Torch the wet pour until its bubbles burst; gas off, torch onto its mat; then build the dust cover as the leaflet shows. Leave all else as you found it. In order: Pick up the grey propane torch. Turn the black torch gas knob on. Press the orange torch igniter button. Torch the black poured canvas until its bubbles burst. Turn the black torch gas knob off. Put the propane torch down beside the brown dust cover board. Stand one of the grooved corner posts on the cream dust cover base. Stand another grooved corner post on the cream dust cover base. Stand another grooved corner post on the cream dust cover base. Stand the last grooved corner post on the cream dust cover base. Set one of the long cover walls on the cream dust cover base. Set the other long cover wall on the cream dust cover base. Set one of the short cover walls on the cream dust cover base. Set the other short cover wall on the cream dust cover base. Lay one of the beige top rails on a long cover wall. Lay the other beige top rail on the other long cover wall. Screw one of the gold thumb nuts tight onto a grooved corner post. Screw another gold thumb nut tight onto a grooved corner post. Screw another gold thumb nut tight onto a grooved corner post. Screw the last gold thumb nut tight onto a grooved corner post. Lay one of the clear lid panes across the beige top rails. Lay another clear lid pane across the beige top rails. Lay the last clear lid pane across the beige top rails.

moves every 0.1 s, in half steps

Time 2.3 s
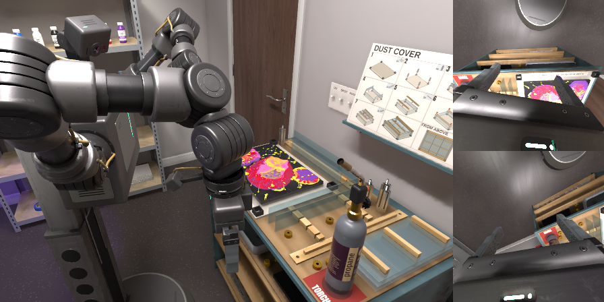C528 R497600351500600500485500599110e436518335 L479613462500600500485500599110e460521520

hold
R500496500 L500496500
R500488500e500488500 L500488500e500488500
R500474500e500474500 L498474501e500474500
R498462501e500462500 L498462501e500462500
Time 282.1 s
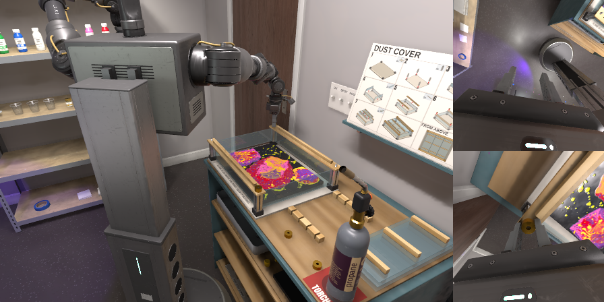C528 R559652606500600500466500406026e530565552 L385569594500600500562500421050e333483564

R502500499499614498500e502498499
R500500500499616498500e498500501
R502500499499616498500e498500501
R502500499500614500500e498502501
R502500499500616500500e500500500
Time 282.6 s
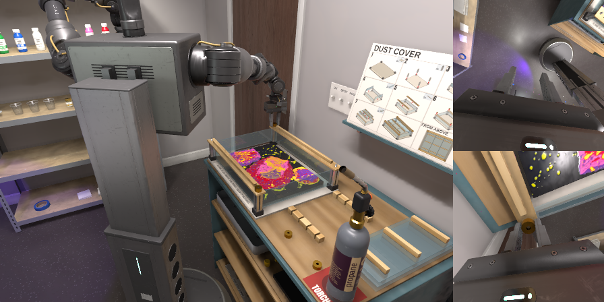C528 R559652606500600500402500483026e530565552 L385569595500600500562500421050e333483564

R500500500499616498500e499500498
R500500500499608498510e498500501
R500500500500568500506
R500500500500526500500
R499500498
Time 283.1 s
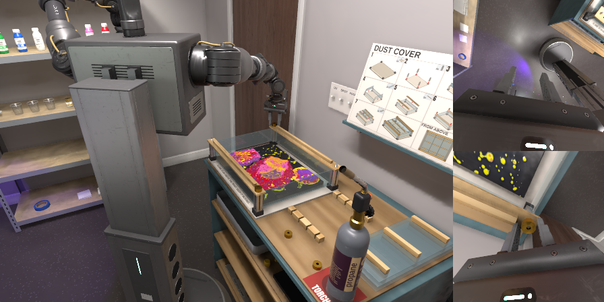C528 R559652606500600500410500544032e530565552 L385569595500600500562500421050e333483564

R499498498500492500500
R500498500500454500500
R500500500500412500500
R502500499500388500500
R500498500500386500500
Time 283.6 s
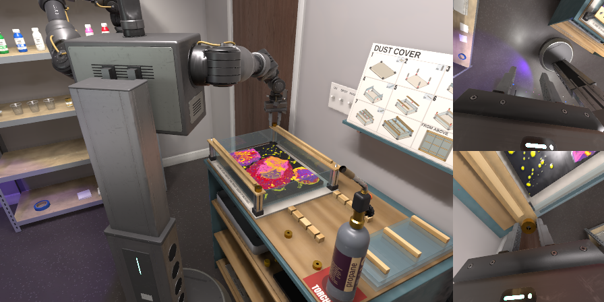C528 R559652606500600500402500481032e534561551 L385569595500600500562500421050e333483564

R499494498500386500500e521474495
R500488500500386500500e512482498
R500484500500384500500e508488499
R500484500500384500500e506490500
R498490501501384502500e504494501
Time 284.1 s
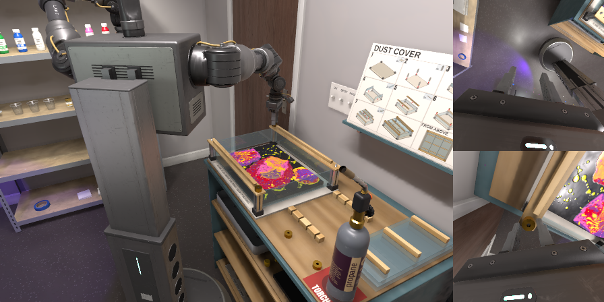C528 R559649606500600500467500406032e538556550 L385569595500600500562500421050e333483564

R500496500500386500500e500500500
R500500500500386500500
R499500498500386500500e500500500
R499500498500384500500
R500500500500384500500e500502500
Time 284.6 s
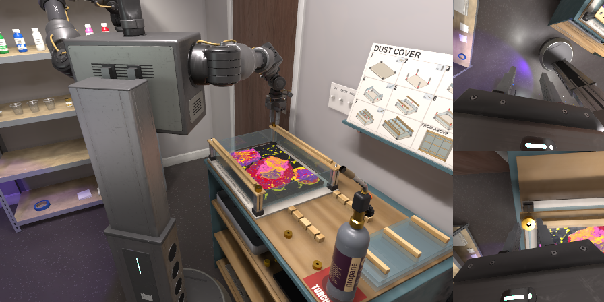C528 R559649606500600500566500424032e538555550 L385569595500600500562500421050e333483564

R502500499498384501500e494504500
R500500500500386500500e500502500
R500504500500386500500e496506501
R500512500500386500500e494512502
R500516500500386500500e494512500
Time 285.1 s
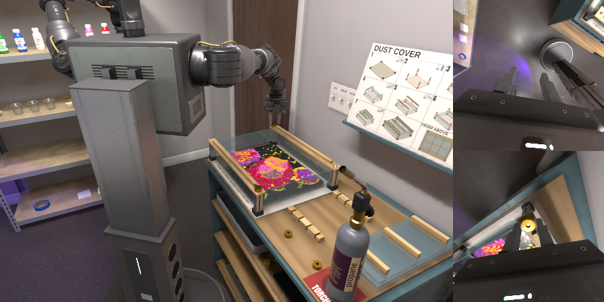C528 R559651606500600500598500519032e537557550 L385569594500600500562500421050e333484564

R500514500500386500500e496510499
R500508500500386500500e496508501
R500504500500394500483e498504501
R500500500500432500500
R499500498500472500500
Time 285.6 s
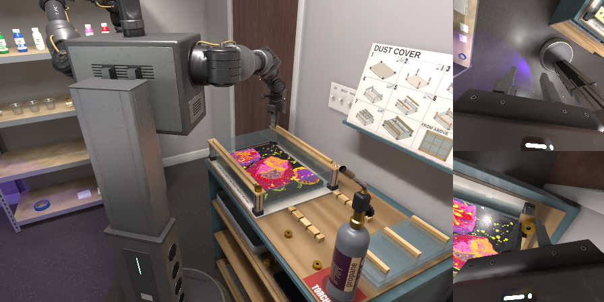C528 R559652606501600500553500585026e537558550 L385569595500600500562500421050e333483564

hold
hold
hold
R500498500500548500500
R500498500500594500500e469534508
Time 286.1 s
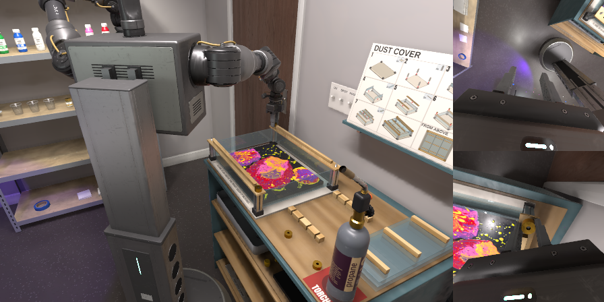C528 R559652606500600500570500571026e537558550 L385569595500600500562500421050e333483564

R500498500500614500500
R500500500500614500500
R500500500500614500500e483514506
R500500500500614500500e496504501
R500500500500616500500e500500500
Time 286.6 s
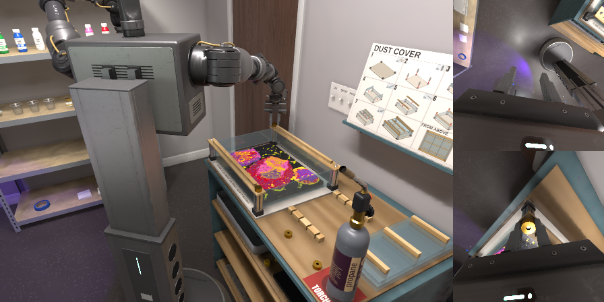C528 R559652606500600500597500475026e530565552 L385569595500600500562500421050e333483564

R500500500500616500500e502498499
R500500500499614498500e502498499
R500500500499614498500e502498499
R500500500500616500500e498502501
R502500499502614499500e502500499
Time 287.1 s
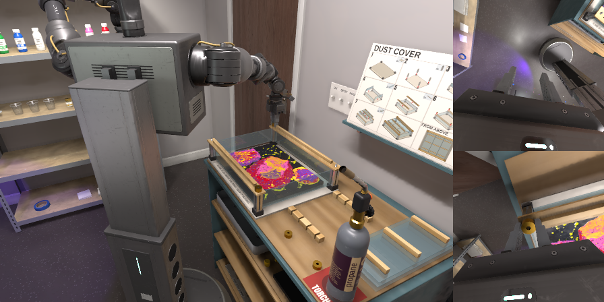C528 R559652606500600500527500404026e530565552 L385569595500600500562500421050e333483564

R500500500499614498500e498500501
R500500500500614500500e498502501
R500500500500616500500e500500500
R500500500500616500500e502498499
R500500500500614500500e502498499
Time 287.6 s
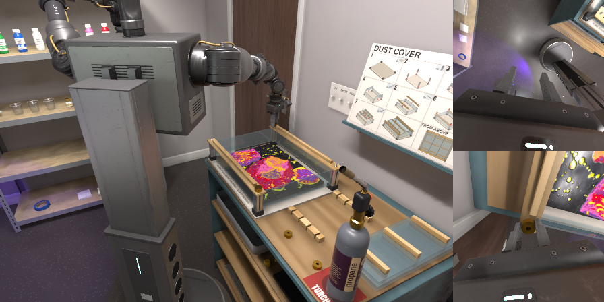C528 R559653606500600500430500428026e530565552 L385569595500600500562500421050e333483564

R500500500500616500500e498502501
R500500500500614500500e501500502
R500500500499616498500e498500501
R500500500500616500500e500500500
R502500499500606500510e504498499
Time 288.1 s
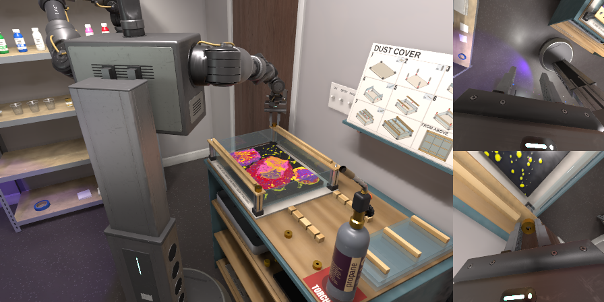C528 R559653606500600500403500524026e530565552 L385569595500600500562500421050e333483564

R502500499500568500507
hold
R500500500500504500500
R498498501500492500500
R500498500500454500500
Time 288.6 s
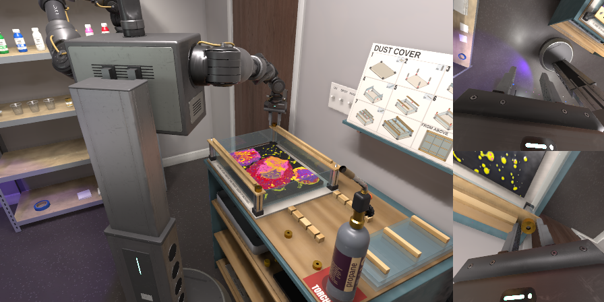C528 R559652606500600500408500538033e530565552 L385569595500600500562500421050e333483564

R500500500500412500500
R499500498500388500500
R499498498500384500500
R502492499500386500500e518476496
R500486500500386500500e508488497
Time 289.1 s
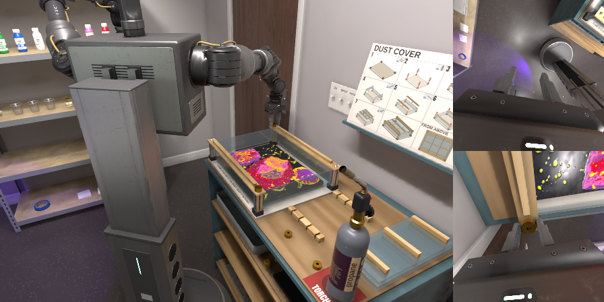C528 R559652606500600500418500443033e537558550 L385569594500600500562500421050e333483564

R498482501501386502500e506490498
R500484500500384500500e506490498
R500490500500384500500e504492499
R499498498500386500500e504498499
R499500498500386500500e503500501
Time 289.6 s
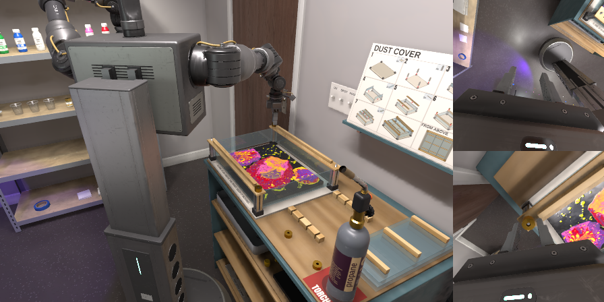C528 R559649606500600500508500400033e538556550 L385569594500600500562500421050e333483564

R500500500500386500500e498502501
R500500500500384500500e498502501
R500500500500386500500
R500500500500384500500e502498499
R500500500500386500500e498504501
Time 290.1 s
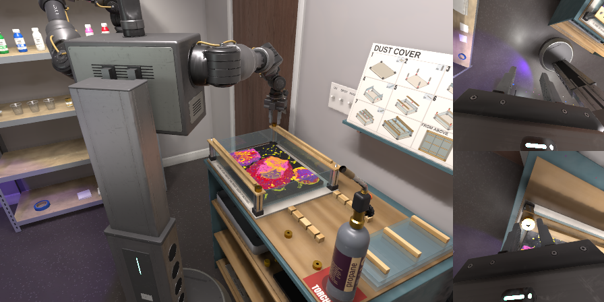C528 R559649606500600500591500458033e538555550 L385569594500600500562500421050e333483564

R500506500500384500500e496508501
R500512500500386500500e493512504
R499516498498386501500e491512499
R500516500500386500500e494514500
R500510500500384500500e498506501
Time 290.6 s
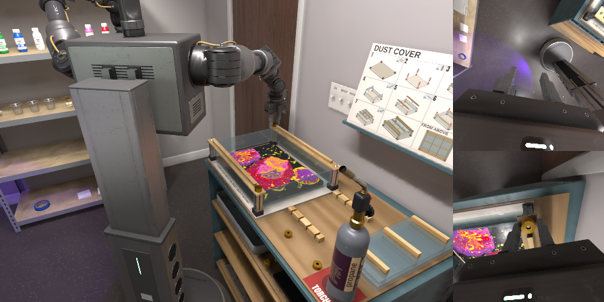C528 R559652606500600500582500557033e537558550 L385569595500600500562500421050e333483564

R500504500500394500482e500502500
R500498500500430500500
hold
hold
R500498500500508500500
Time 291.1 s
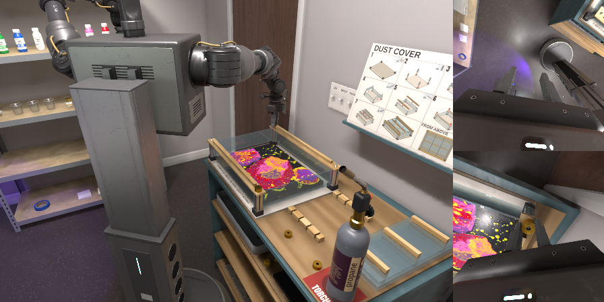C528 R559653606500600500553500585025e537558550 L385569595500600500562500421050e333484564

R500498500500546500500e486516503
R500498500500588500500
R500500500500612500500
R500500500500616500500
R500500500499614498500e480516505
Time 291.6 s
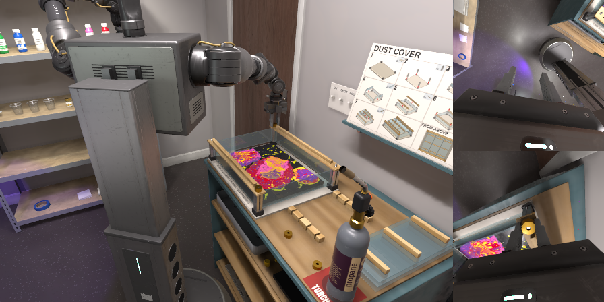C528 R559653606500600499599500517025e531564552 L385569595500600500562500421050e333483564

R500498500499614498500e492504503
R499498498502614499500e500500500
R500498500502616499500e502498499
R500498500500614500500e502498499
R500498500500614500500e502498499
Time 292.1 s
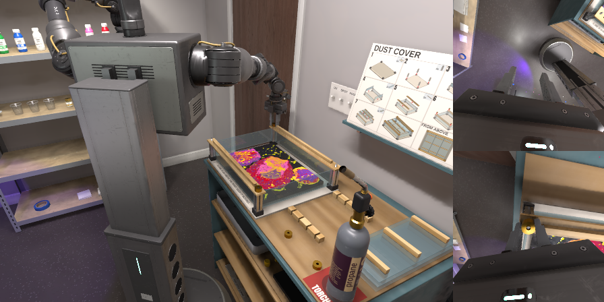C528 R559653606500600500564500423025e530565552 L385569595500600500562500421050e333483564

R500498500499616498500e498500501
R500498500499616498500e498500501
R502498499500614500500e500502500
R502498499500616500500e500500500
R500500500499616498500e500498500
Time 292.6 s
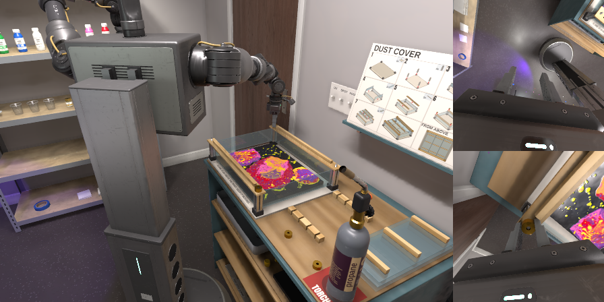C528 R559653606499600500465500406025e530565552 L385569595500600500562500421050e333483564

R500500500499614498500e500498500
R499498498499614498500e502498499
R502500499500614500500e498502501
R502500499500614500500e500500500
R499500498499614498500e498500501
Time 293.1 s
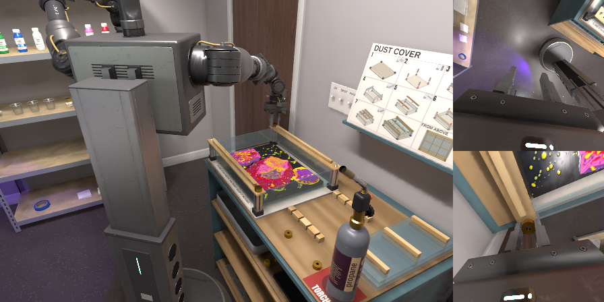C528 R559653606500600500402500483025e530565552 L385569595500600500562500421050e333483564

R499500498499614498500e500500500
R500500500500608500510e506496498
R502500499500570500508
R502500499500526500500
R499500498
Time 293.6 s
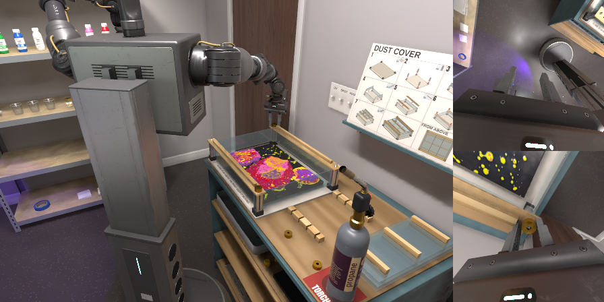C528 R559653606500600500410500544033e530565552 L385569595500600500562500421050e333483564

hold
hold
hold
R500498500500454500500
R500498500500408500500e533470493
